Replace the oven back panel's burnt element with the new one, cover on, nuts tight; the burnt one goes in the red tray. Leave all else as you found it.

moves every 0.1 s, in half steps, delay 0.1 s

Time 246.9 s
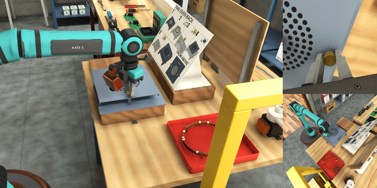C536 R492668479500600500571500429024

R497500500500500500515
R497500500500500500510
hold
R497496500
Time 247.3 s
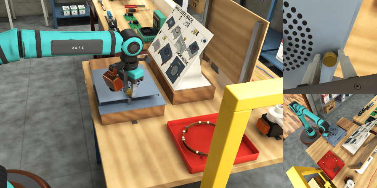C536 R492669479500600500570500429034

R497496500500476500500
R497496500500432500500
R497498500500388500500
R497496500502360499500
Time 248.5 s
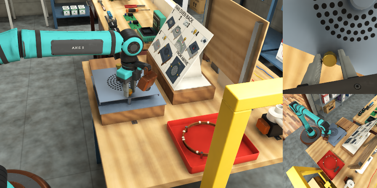C536 R492668479499600500551500586034

R497496499502348499500
R498496498502348500500
R498498500500348500500
R498498500500348500500
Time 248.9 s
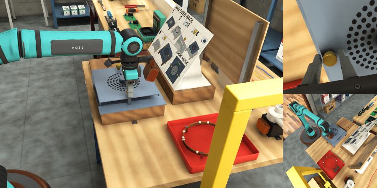C536 R492668479500600500470500595034

R497498501501348498500
R497496500501348498500
R497496500501348499500
R497498499500348500500
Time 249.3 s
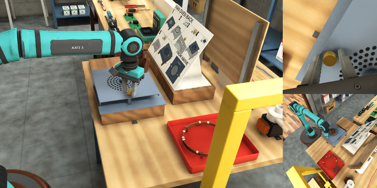C536 R492668479500600500409501542034

R497498499501348502500
R496498500500348502500
R498498500500348500500
R498498501500348500500
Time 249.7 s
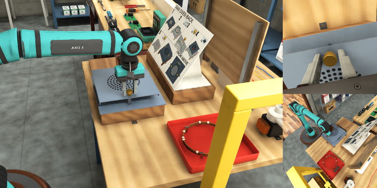C536 R492668479500600500408500461034

R497498501500372500500
R497496500500416500500
hold
hold
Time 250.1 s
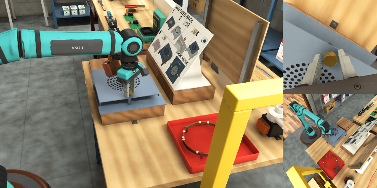C536 R492668479500600500451500413034

R497498499500498500466
hold
hold
hold
R498498501500524500500
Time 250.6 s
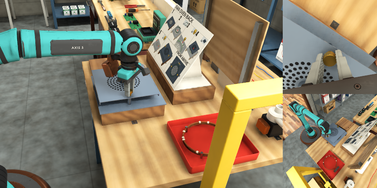C536 R492668479500600500453500412024

R498498501500568500500
R498498501500612500500
R497498499500640500500
R497498500500650500500
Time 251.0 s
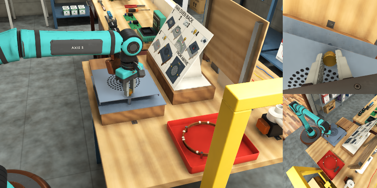C536 R492668479500600500424500435024

R497498500500652500500
R497498501500652500500
R498498500500652500500
R498498500500652500500
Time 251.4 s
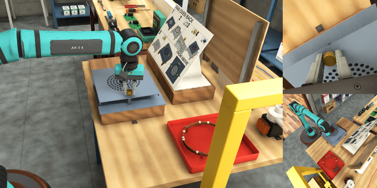C536 R492668479500600500401500512024

R498498500500652500500
R498498501500652500500
R497498500500652500500
R497498500500652500500
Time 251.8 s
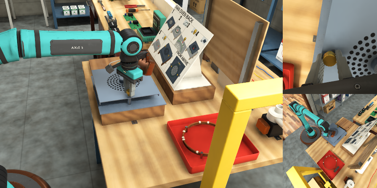C536 R492668479500600500442500581024

R497498501500652500500
R497498501500652500500
R498498500500652500500
R498498500500654500500
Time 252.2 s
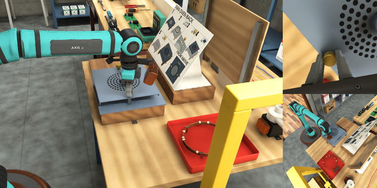C536 R492668479500600500521500598024

R498498501500654500500
R498498501500654500500
R497498500500652500500
R497498500500652500500
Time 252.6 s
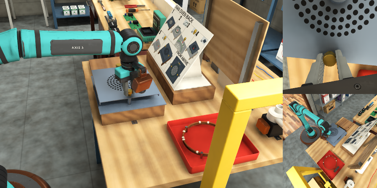C536 R492668479500600500587500549024

R497498501500652500500
R498498500500652500500
R498498500500652500500
R498496500500628500514
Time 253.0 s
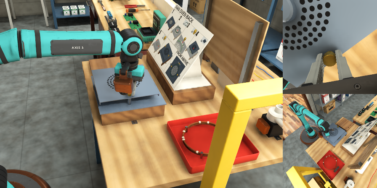C536 R492668479500600500595500468024

R498496501500582500510
R497496500500540500500
R497498500
R497498500500478500500
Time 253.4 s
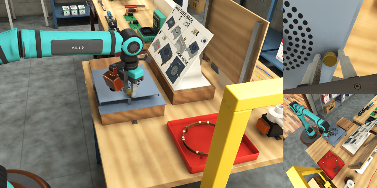C536 R492668479500600500571500429034

R497498500500430500500
R497498500500386500500
R497496500502360499500
R497496499502352499500
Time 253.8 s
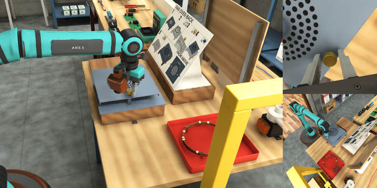C536 R492668479500600500592500460034

R498496501502350499500
R496498500500348500500
R498498500500348498500
R496498499501348498500
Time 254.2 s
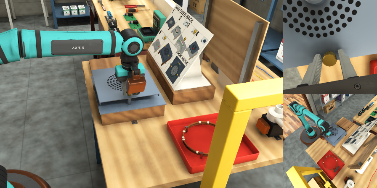C536 R492668479499600500592501540034

R498496499501348498500
R497496500500348500500
R497498500500348500500
R496498502500348500500
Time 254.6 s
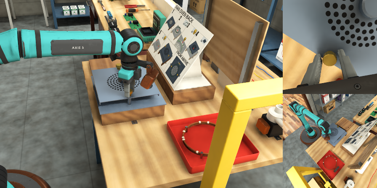C536 R492668479500600500532500595034

R496498501502348500500
R498496500502346498500
R498498500502348498500
R498498499501348498500
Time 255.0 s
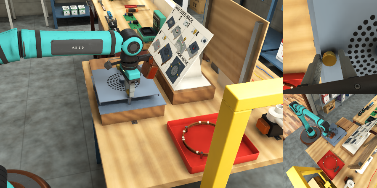C536 R492668479500600500451500587034

R497498500500348500500
R497498500500348500500
R497496499500348500500
R497496499500348500500
